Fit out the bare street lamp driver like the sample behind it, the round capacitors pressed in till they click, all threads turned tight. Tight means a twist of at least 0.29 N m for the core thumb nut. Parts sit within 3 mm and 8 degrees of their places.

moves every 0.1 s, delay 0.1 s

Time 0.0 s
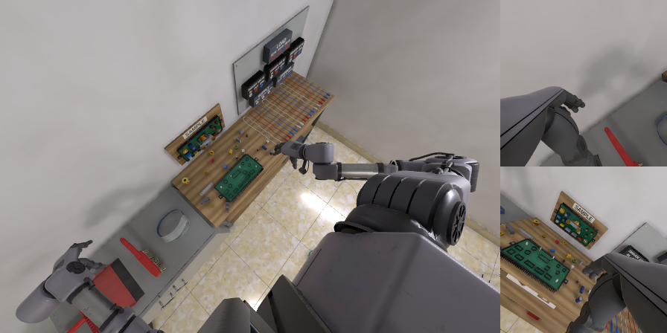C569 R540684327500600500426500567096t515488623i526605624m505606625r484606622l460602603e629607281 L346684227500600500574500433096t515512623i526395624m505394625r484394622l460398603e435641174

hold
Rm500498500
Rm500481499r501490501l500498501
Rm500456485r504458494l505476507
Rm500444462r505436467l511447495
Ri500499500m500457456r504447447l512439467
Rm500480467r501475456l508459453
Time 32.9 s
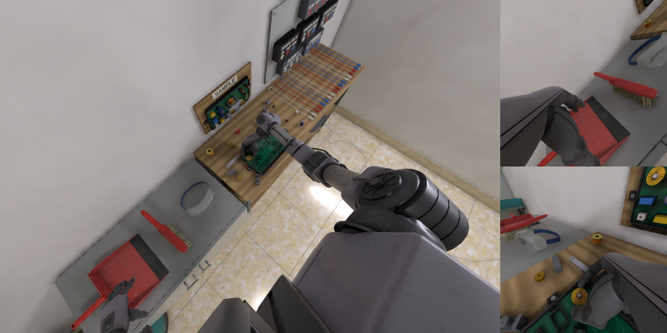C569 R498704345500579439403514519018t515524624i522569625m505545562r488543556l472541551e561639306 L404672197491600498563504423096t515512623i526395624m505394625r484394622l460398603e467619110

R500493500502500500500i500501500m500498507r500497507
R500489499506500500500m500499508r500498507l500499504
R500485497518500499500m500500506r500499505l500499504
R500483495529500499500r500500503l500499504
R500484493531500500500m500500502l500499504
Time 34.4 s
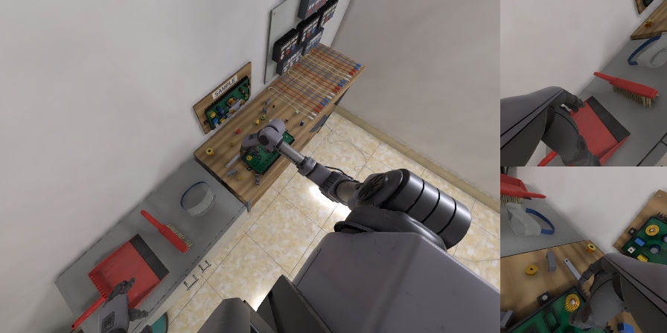C569 R498695345500599484403504523042t515510626i524586628m505547597r489540566l473538560e576645289 L404672197491600498563504423096t515512623i526395624m505394625r484394622l460398603e467619110

Ri501511497m500538509
Rm500520501
hold
Rm500504500
hold
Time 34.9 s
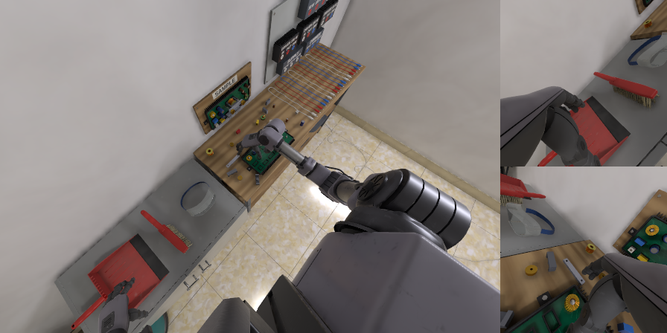C569 R498695345500599484403504523096t515488623i526604625m505605626r489540566l473538560e576645289 L404672197491600498563504423096t515512623i526395624m505394625r484394622l460398603e467619110

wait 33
R500499501t500508502i500497501m500497500
R501499502501500500500t500511502i499494501m500494500
R502498503502500500500t500514501i499491500m500491500
R503498503502499500500t500512500i499491500m500490500
R503498504502499500500t500509500m500489500
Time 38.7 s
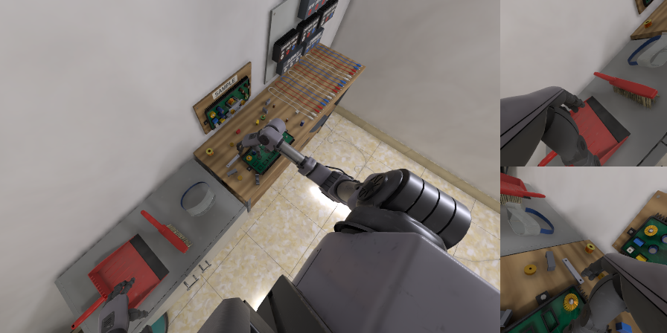C569 R498695345500599485403503523086t515498625i525597627m505601625r489540566l473538560e576645289 L404672197491600499563504423096t515512623i526395624m505394625r484394622l460398603e467619110

R503498504502500500500t500509500i500495499m500489500
R503498503502500500500t500510500i499493499m500489500
R503498503502499500500t500511500i499490500m500489500
R503498504502499500500t500510500i499490500m500488500
R503498504502499500500t500509500i499489500m500488500
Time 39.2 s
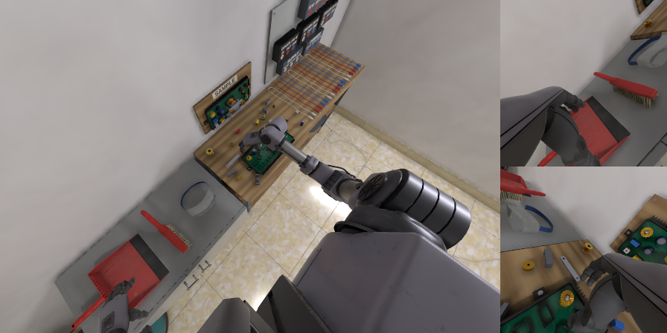C569 R500694347500599489403502522056t515513625i524586625m505584625r489540566l473538560e578644290 L404672197491600498563504423096t515512623i526395624m505394625r484394622l460398603e467619110

R503498504502500500500t500508500i499489500m500488500
R503498503502500500500t500502500i499490500m500495500
R503498504502499500500t500503500i500495500m500496500
R503498504502499500500t500501500
R503497504502500500500t500507498i500498499m500495499r500500499l500500499
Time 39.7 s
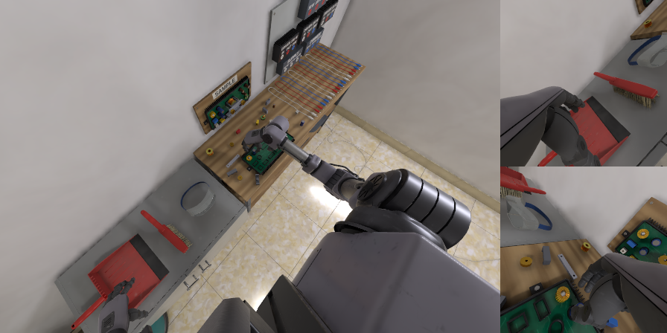C569 R501692350500600492402502521033t515522625i523570626m505570625r489540566l473538560e580643291 L404672197491600498563504423096t515512623i526395624m505394625r484394622l460398603e467619110

R503497504502500500500t500501500i500499500m500499500r500499500l500499500
R503498504502499500500t500501500i500499500
R503498504502499500500
R503498503502499500500m500501500
R503498503503499500500l500501500
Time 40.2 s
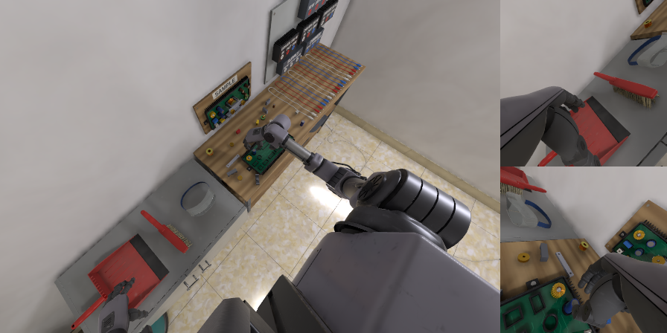C569 R503691352500600496402501520028t515525624i522569625m505568625r489540566l473537560e582642292 L404672197491600499563504423096t515512623i526395624m505394625r484394622l460398603e467619110

R503499504
R503500503502500500500
R502502502
R501505499501500500500
R500505499
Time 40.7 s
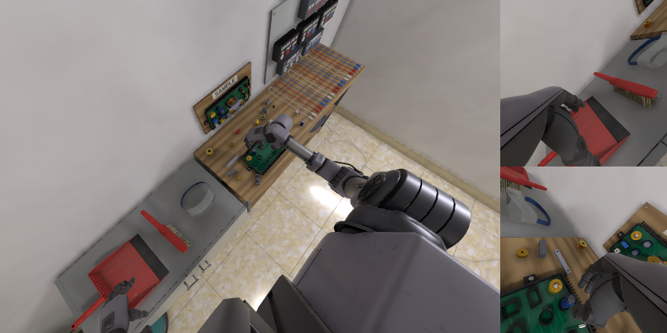C569 R504691354500600500402500519029t515525624i522569625m505568625r489540566l473538560e584642292 L404672197491600499563504423096t515512623i526395624m505394625r484394622l460398603e467619110

hold
hold
hold
R499508498t500504500i500497500m500497500
R499517496t500505500i500495500m500495500
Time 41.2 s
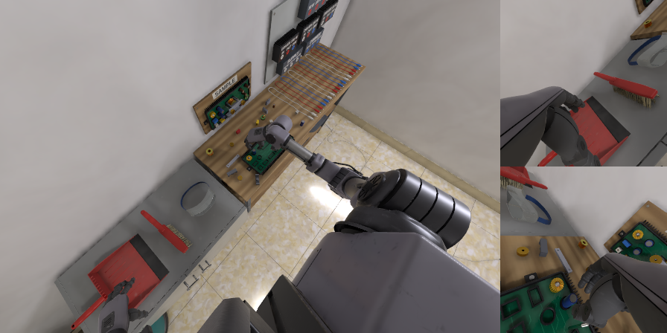C569 R504692353500600500402500519028t515525624i522569625m505568625r489540566l473538560e584642292 L404672197491600498563504423096t515512623i526395624m505394625r484394622l460398603e467619110

R499518495t500505500
R500513496t500505500i500495500m500495500
R500507499t500504500i500495500m500495500
Rt500504500i500495500m500495500
Rt500500499m500495500
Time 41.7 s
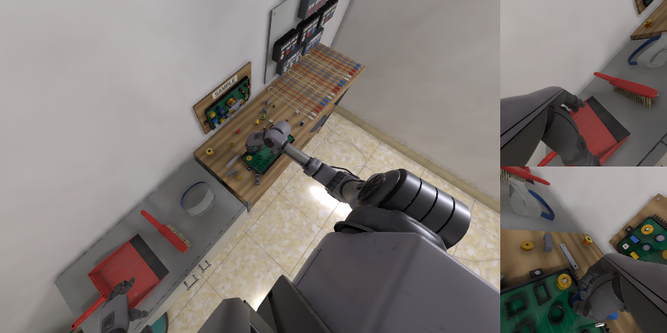C569 R504699352500600500402500519015t515532625i522562626m505561625r489540566l473538560e581644289 L404672197491600498563504423096t515512623i526395624m505394625r484394622l460398603e467619110

Rt500505498i500497499m500498499
Rt502517495i499493498m500494497r500501498l500500498
Rt503527490i499489496m500490495r500500497
R500502500t503528489i499487495m500488494l500500497
R500504500t503527489i499485494m500487494r500500497
R500506500r500500497l500500498
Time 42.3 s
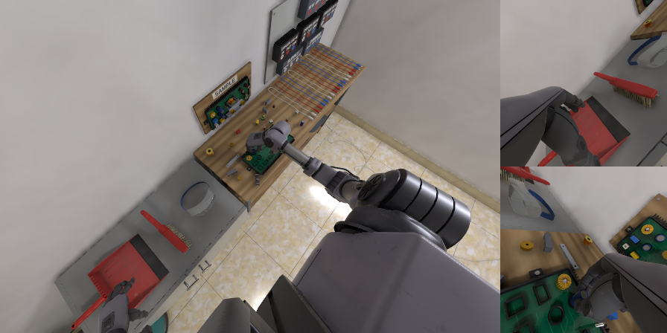C569 R504699352500600500402500519010t515535624i522561625m505559625r489540564l473538558e581644289 L404672197491600498563504423096t515512623i526395624m505394625r484394622l460398603e467619110

R500508499l500500498
R500510499r500500497l500500498
R501511499
R501511499r500501497l500501498
hold
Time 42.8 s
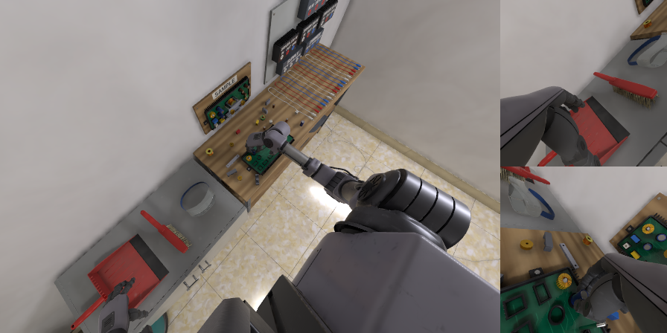C569 R504700352500600500402499519010t515534624i522559625m505558624r489540559l473538555e580644288 L404672197491600499563504423096t515512623i526395624m505394625r484394622l460398603e467619110

hold
R501505499499500499500t501515495i499493498m500494497
R500500500t500501500i500500501m500500501r500499501l500499501
R500500500t500499500i500501500m500501500
R500500500
R500499500t500500499i500501499m500501499
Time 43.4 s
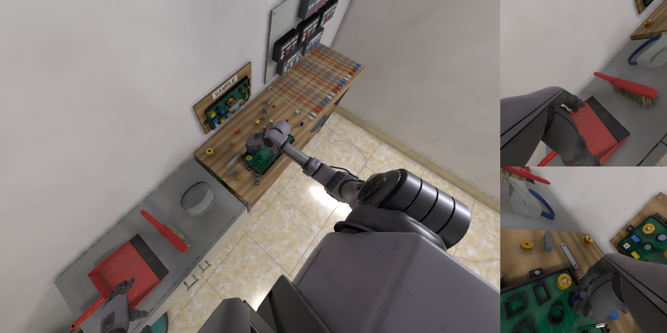C569 R504700352500600500402501519013t515532625i522561626m505558625r489540558l473538554e580644289 L404672197491600498563504423096t515512623i526395624m505394625r484394622l460398603e467619110

R500497500t500499500
R500491500t500496500i500505500m500505500
R500483502t500495500i501506500m500508500r500500504l500500503
R500472508500499500500t500496500r500500505l500500504
R499464518500497500500i500502500r500500505l500500504
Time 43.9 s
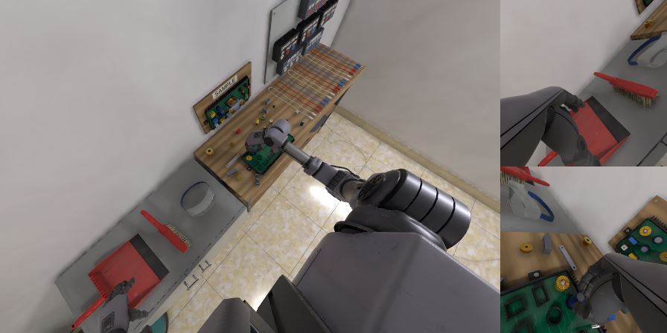C569 R504696352500600500402500519021t515528624i522565625m505563625r489540559l473538555e582643290 L404672197491600498563504423096t515512623i526395624m505394625r484394622l460398603e467619110

R498473535500497500500r500500504l500500503
R498491550500497500500m500500501
R498514552500497500500
R498527544
R498530526500498501500
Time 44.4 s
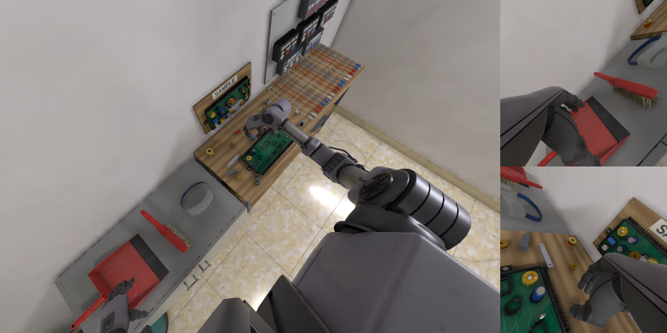C569 R503688371501600500401501514027t515526624i522567625m505568625r489540565l473538559e575637305 L404672197491600499563505423096t515512623i526395624m505394625r484394622l460398603e467619110

R499524513
R500514504
hold
R500501500
hold
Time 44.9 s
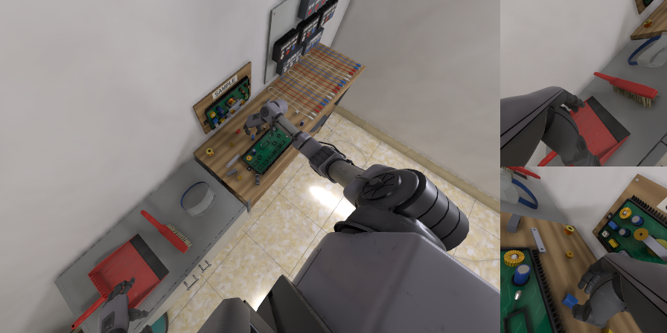C569 R502698378500600499401500512027t515526624i522567625m505567626r489540566l473538559e566636309 L404672197491600498563504423096t515512623i526395624m505394625r484394622l460398603e467619110

R500502500t500502500m500498500
R500509498t500505500i500497500m500495500
R500516496m500494500
R500517496t500505500i500497501m500494500
R500513497t500504500i500496500m500494499
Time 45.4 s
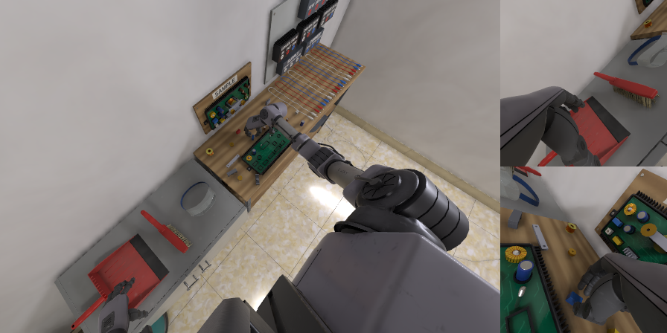C569 R502702377500600500401500512019t515530624i522565625m505562626r489540566l473538559e565637309 L404672197491600498563504423096t515512623i526395624m505394625r484394622l460398603e467619110

R500506499t500504500i500496500m500494500
Rt500504500i499494500m500495500
Rt500499500m500501500
Ri500495500m500501499
Rt500506498i500497499m500496498
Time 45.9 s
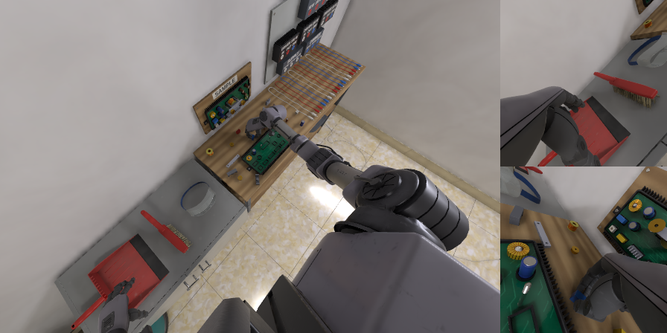C569 R502705377500600500401500512012t515532625i522559626m505558626r489540566l473538559e564637308 L404672197491600498563504423096t515512623i526395624m505394625r484394622l460398603e467619110

Rt502518495i499493498m500490497r500501498l500500498
Rt503528490i499490496m500487495r500500497
R500499500t504529487i499487494m500486493l500500497
R500494499t503528488i499486494m500485493r500500497
R501486497501502500500m500485492r500500497l500500498
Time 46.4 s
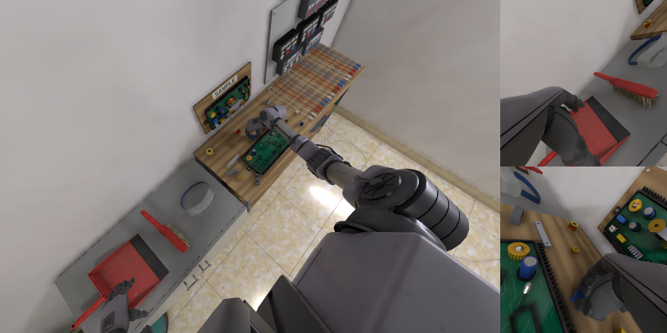C569 R502704377500600500401500512007t515536624i521558625m505557626r489540563l473538557e564637308 L404672197491600498563504423096t515512623i526395624m505394625r484394622l460398603e467619110

R502473487503508502500l500500498
R504463474504513504500r500500497l500500498
R504463460504515506500
R504471453505516507500r500501497l500501498
R503486445505517506500
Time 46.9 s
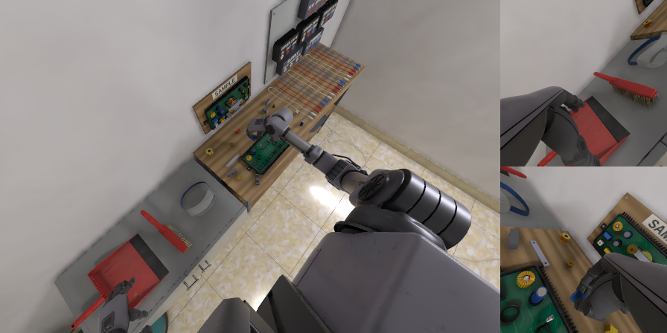C569 R504689365494600507405493530007t515535624i521558625m505557626r489540559l473538554e581640298 L404672197491600499563504423096t515512623i526395624m505394625r484394622l460398603e467619110

R503502441505518506500
R503518444506518506500m500484492r500501499l500501498
R504528452506516504500
R503529466505512502500
R501522480503507501500r500502499l500501499
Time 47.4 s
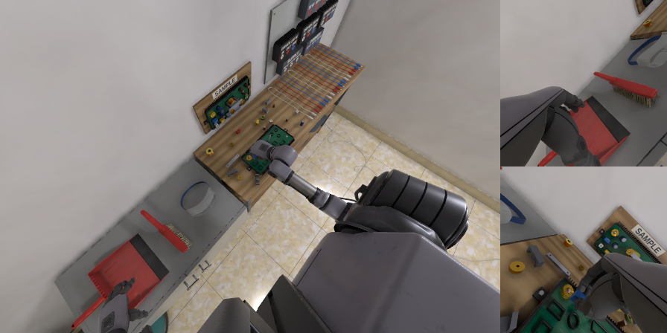C569 R506694339489598519419480556007t515535624i521558625m505556626r488542556l472539551e587647261 L404672197491600498563504423096t515512623i526395624m505394625r484394622l460398603e467619110

R500511493
hold
hold
hold
R500502500501497498500
R499504500502495495500
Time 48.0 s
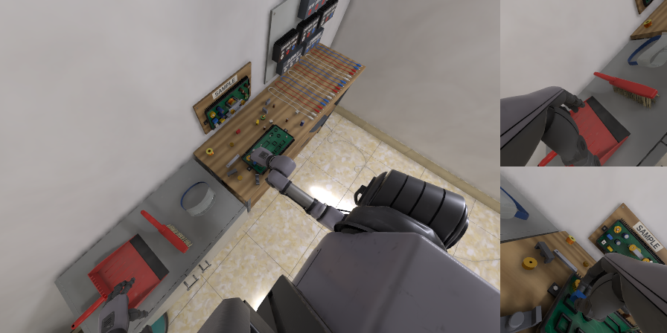C569 R506698336489597522422479558007t515535624i521558625m505556626r488543555l472540551e584648252 L404672197491600498563504423096t515512623i526395624m505394625r484394622l460398603e467619110

R499504500501496496500
R499503499
R501502498
R501501497
R499501498497500499500
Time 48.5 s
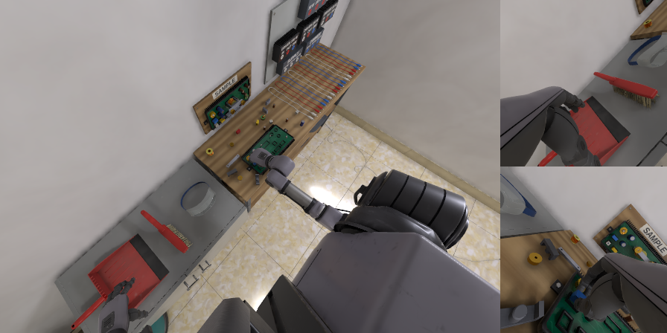C569 R506700335493597523418481554007t515535624i521558625m505556626r488543555l472540551e583648252 L404672197491600498563504423096t515512623i526395624m505394625r484394622l460398603e467619110

R499502501493500497500
R499503503490500496500
R498505504488500495500
R499507504490500496500
R499508503493500497500m500484491
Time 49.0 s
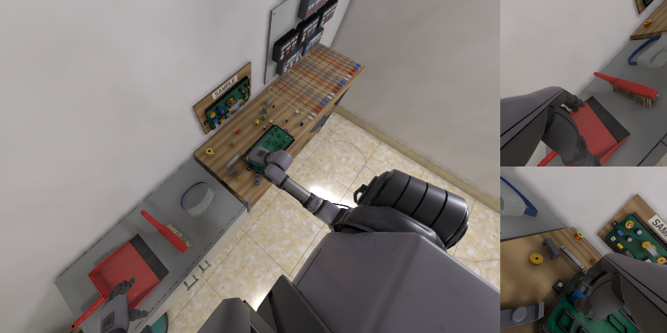C569 R506701336498599510417492556007t515535624i521558625m505556626r488543555l472540551e581649258 L404672197491600499563504423096t515512623i526395624m505394625r484394622l460398603e467619110

R500508501496500498500
hold
hold
hold
R500502500t502515495i499494498m500492496
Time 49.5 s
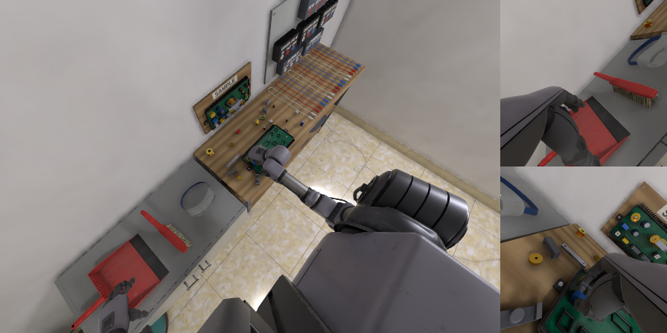C569 R505702336501600504417498556007t515535624i521557625m505556625r488543555l472540551e580649262 L404672197491600499563504423096t515512623i526395624m505394625r484394622l460398603e467619110

R500500500t499500500i500499500m500499500
R500499500t500499500i500501500m500501500
hold
R500499500t500500499i500501499m500501499
R500498500i500501500
R500493498500498500500t500496500i500505500m500505500
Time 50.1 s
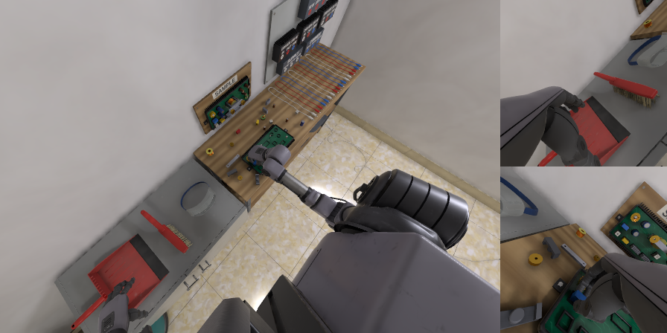C569 R505701336501600504417499556011t515532624i522560625m505558625r488543555l472540551e580649262 L404672197491600498563504423096t515512623i526395624m505394625r484394622l460398603e467619110

R501489493501494500500t500492500i501508500m500510500r500498504l500499504
R503488479504482498500t500493500r500497506
R505490465506470497500t500497500i500504500r500499506l500499504
R507494455507463497500r500499506l500499504
R507499455507462497500r500499505l500499504
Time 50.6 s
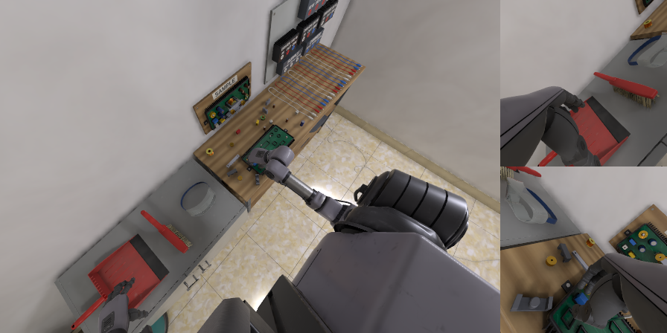C569 R507697328502600509406498535027t515525624i522567625m505567625r489541561l473539554e584648259 L404672197491600498563504423096t515512623i526395624m505394625r484394622l460398603e467619110

R505504466505471498500l500499504
R502507480502483500500
R501505492500493500500l500499501
R501502498500498500500
hold
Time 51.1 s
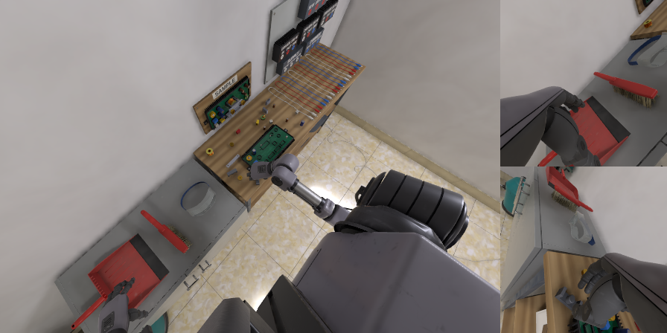C569 R509698314499598517400500493027t515526624i522568625m505568625r489540566l473538559e589646252 L404672197491600498563504423096t515512623i526395624m505394625r484394622l460398603e467619110

hold
R500509500t500501500i500499500m500499500
R500517499t500504500i500496500m500496500
R500518498
R500513499t500504500i500496500m500496500
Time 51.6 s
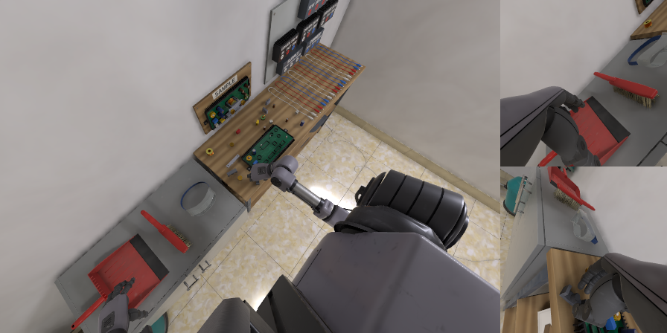C569 R509702314499598517400500492023t515528624i522566625m505566625r489540566l473537559e589646252 L404672197491600498563504423096t515512623i526395624m505394625r484394622l460398603e467619110

R500507500t500504500i500496500m500496500
Ri500496500m500496500
Rt500504500i500496500m500496500
Rt500504500i500496500m500496500
Rt500504500i500495500m500496500
